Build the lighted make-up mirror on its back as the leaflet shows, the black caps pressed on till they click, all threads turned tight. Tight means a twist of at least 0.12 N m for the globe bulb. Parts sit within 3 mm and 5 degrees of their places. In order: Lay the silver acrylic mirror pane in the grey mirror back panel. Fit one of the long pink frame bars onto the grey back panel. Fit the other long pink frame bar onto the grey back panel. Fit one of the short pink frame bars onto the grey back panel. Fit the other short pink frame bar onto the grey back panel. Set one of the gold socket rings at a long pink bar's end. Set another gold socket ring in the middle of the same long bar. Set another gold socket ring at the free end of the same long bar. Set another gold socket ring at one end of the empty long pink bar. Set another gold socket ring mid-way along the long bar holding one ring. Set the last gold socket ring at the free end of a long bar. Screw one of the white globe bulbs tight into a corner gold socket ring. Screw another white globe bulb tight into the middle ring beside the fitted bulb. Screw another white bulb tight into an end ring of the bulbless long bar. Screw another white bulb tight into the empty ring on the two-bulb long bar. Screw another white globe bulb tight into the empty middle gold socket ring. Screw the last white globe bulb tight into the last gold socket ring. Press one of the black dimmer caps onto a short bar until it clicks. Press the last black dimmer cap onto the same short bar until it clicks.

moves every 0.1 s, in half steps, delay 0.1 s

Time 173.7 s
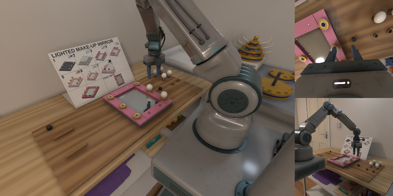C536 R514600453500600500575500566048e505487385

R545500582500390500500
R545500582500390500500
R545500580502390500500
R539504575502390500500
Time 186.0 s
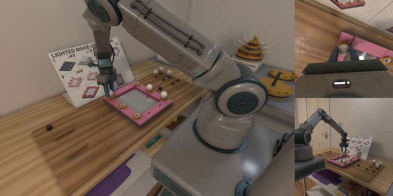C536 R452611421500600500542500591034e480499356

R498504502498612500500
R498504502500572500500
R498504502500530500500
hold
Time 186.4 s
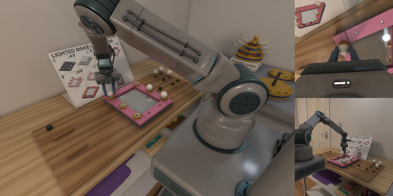C536 R452611421500600500592500539034e476504351

hold
R500504502500494500518
R500504502500484500500
R500502500500448500500
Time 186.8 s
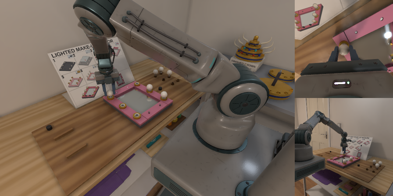C536 R452611422500600500592500540051e476504352

R500500500502410500500
R500498500502388500500e517478523
R502500500500382500500
R500500500500382500500
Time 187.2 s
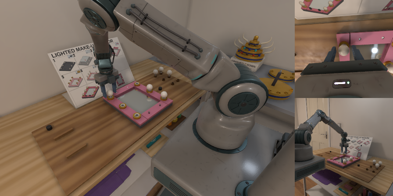C536 R452612422500600500552500586052e480500356

R502500500500384500500
R500500500502384500500
R500500500500384500500
R500500500500384500500
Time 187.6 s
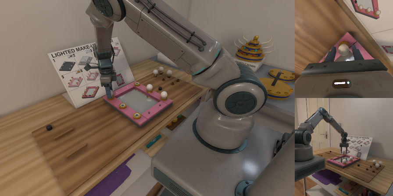C536 R452612422500600500483500598052e483496361

R500500500500384500500
R500498500500384500500
R500498500500384500500
R500498500500384500500
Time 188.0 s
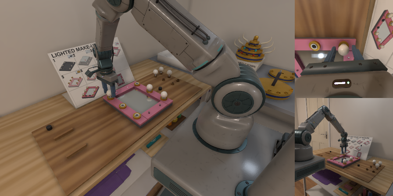C536 R452612422500600500411500546052e490492370

R502500500500384500500
R502500500500384500500
R500500500500384502500
R500500500500384502500
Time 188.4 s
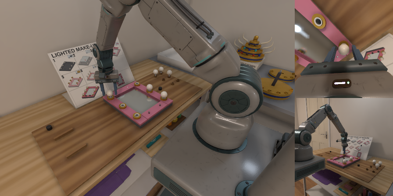C536 R452612422500600500406500467052e496490377

R500500500502384500500
R500500500502384500500
R500500498500386500500
R502500500500386500500
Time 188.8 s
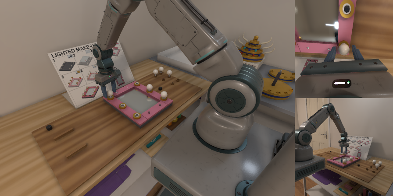C536 R452612422500600500460500408052e501489384

R500500500500384500500
R500500500502384500500
R500500500502384500500e521504528
R500500500500384500500
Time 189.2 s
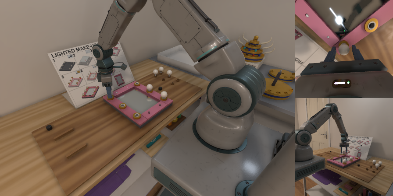C536 R452612422500600500539500408052e506490390

R500500500500384500500
R500500502500384500500
R502500500500384500500
R500500500500384500500
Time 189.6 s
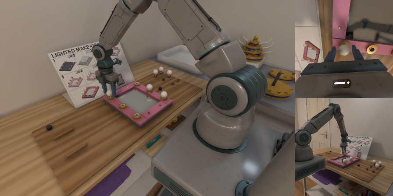C536 R452612422500600500594500465052e512492397

R502500500500384500500
R500500500500384502500
R502500500500392500500
R500500500500430500500
